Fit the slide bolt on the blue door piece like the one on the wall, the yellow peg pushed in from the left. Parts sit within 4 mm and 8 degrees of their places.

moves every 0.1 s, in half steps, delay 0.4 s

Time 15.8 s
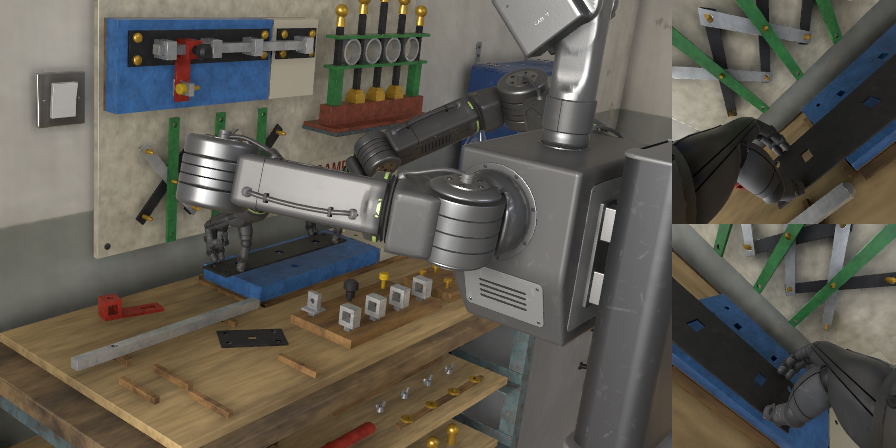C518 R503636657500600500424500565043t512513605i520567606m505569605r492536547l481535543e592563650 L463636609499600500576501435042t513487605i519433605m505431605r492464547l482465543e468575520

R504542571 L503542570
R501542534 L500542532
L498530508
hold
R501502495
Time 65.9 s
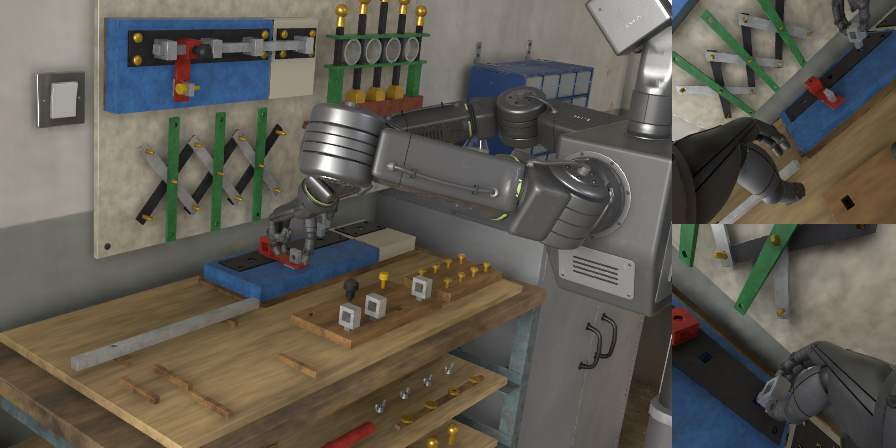C518 R502635684500600500424500565026t513518605i520557605m506557606r492535548l482535543e594573662 L490630603500600500576500435044t512489605i520433605m505433606r492466555l482467550e505562515

hold
R503498498
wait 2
R504498500497498499500
R504500500495496499500
R504506500
R504512500
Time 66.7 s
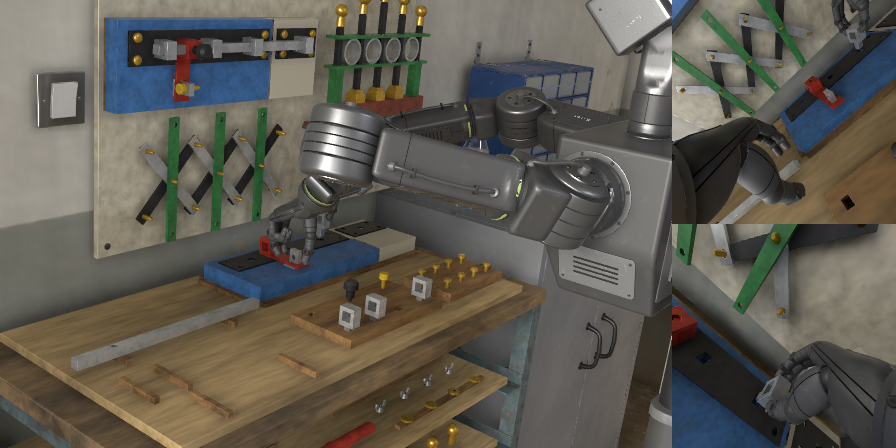C518 R501635684499600501424499565026t513518605i520557605m506557606r492535548l482535543e593573661 L490630603500600500576500435044t512489605i520433605m505433606r492466555l482467550e505562515

R504520500
R504524500
R503528498
R503530498
R503524498
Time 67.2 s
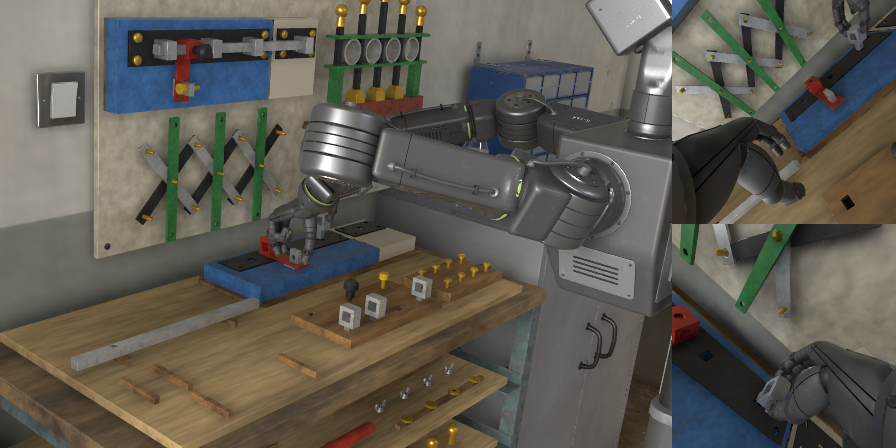C518 R502636684500600499423501564026t513518605i520557605m506557606r492535548l482535543e593574661 L490630603500600500576500435044t512489605i520433605m505433606r492466555l482467550e505562515

hold
hold
hold
hold
hold
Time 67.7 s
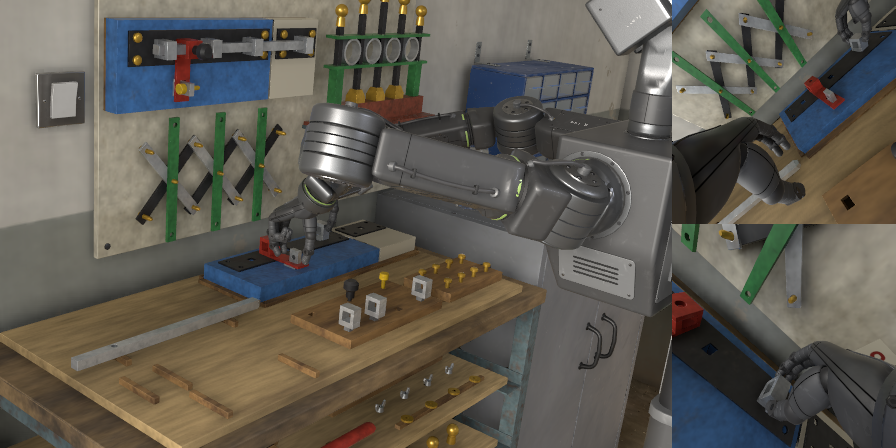C518 R502642684500600498423501564026t513518605i520557605m506557606r492535548l482535543e593578661 L490630603500600500576500435044t512489605i520433605m505433606r492466555l482467550e505562515

R504500500t500508498i500496499m499495498r500501499 L521496488t500502500i500497500m500497500
R504502500t500503500i500499500m500498500r500501500 L543496475t500504500i500496500m500496500
Rt500499500i500501500m500501500r500499500 L573508455
R503498498t500499500i500502500m500502500r500499500 L597522440499500503500e506514462
R504480500t500498500i500502500m500502500 L612536431e505522460
R511460498t500498500i500503500m500502500 L614542430e503526466
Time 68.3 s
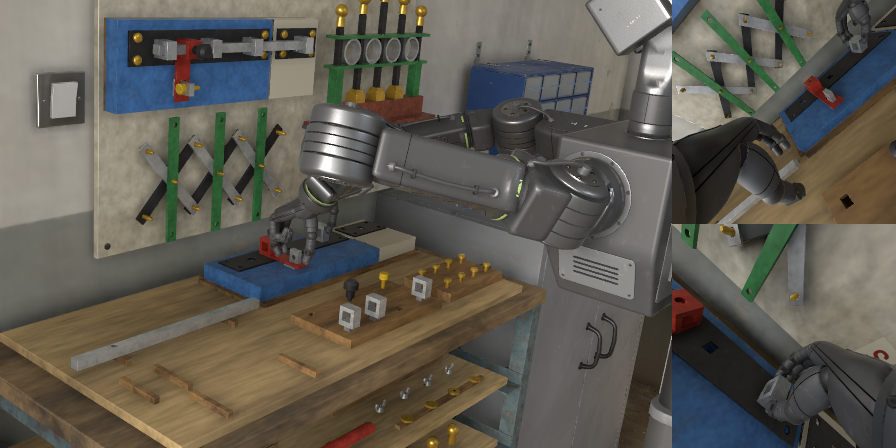C518 R501642684500600498423501564026t513518605i520557605m505557606r492535547l482535543e593578661 L491630602500600500576500435046t512490605i520431605m505431606r492466555l482467550e505562515

R539446500t500495500i500506500m500507500r500500501l500500501 L595546441e501528478
R573446499t500497500r500500503l501498502 L570544457
R608456500i500504500m500505499r500499503l500499504 L543532475
R632464500r500499505l500499503
R645470499
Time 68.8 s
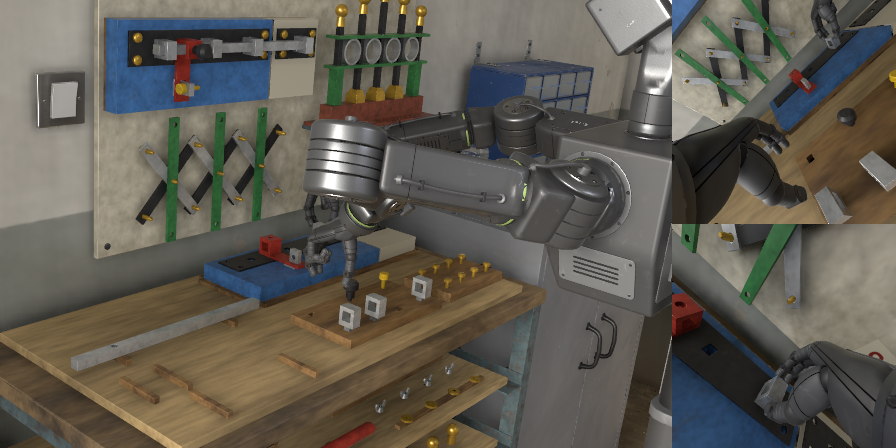C518 R502640684500600499423501564032t513515605i520561605m506560606r492535548l482535543e593577661 L509635591499600500576501435051t512493605i520429605m505429606r492466555l482467550e506565507

R650474496r500500503l500500501
R650476496500500500500l500500501e635468549
R650478496r500500502l500500501e635470538
R646478497l500500501
R639482496l501500502
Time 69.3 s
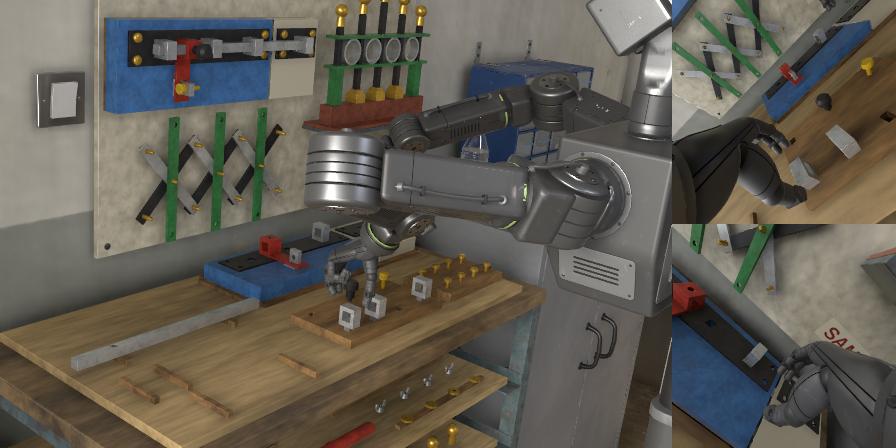C518 R523632684500600499423500564041t513513605i520566605m506566605r492533553l482533547e611566673 L516640587499600500576501435051t512493605i520429605m505429606r492466555l482467550e506568506

R611496496499502498500
R581508497
R546514496
L500500500
hold
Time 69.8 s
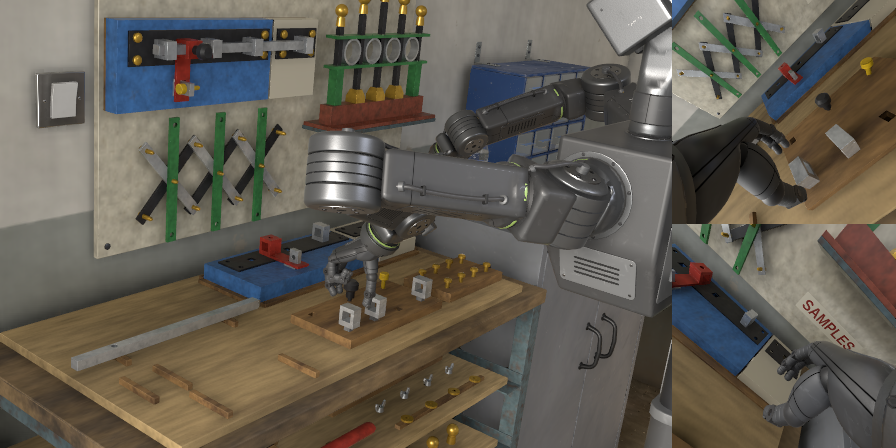C518 R550628684499600500423499564041t513513605i520566605m506566605r492533556l482533549e637560681 L516640587499600500576501435051t512493605i520429605m505429606r492466555l482467550e506568506

hold
R503498498
hold
hold
hold
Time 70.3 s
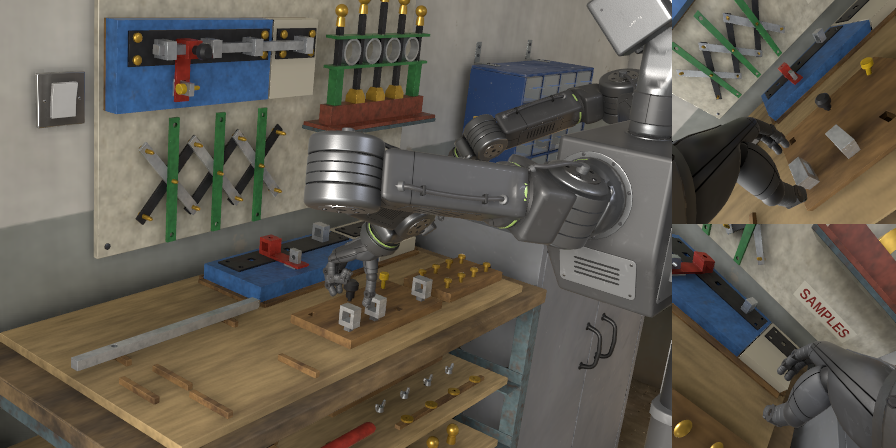C518 R557630683500600499424500565041t513513605i520566605m506566605r492533556l482533550e647562682 L516640587499600500576501435051t512493605i520429605m505429606r492466555l482467550e506568506

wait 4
L501500497
hold
hold
hold
L502512499t500497500i500503500m500503500
L502526499502500499500t500495500i500505500m500505500
L502536499t500495500i500505500m500505500e496534500
L502538499t500495500i500505500m500506500
L501528497t500496500i500505500m500506500
Lt500496500i500505500m500506500
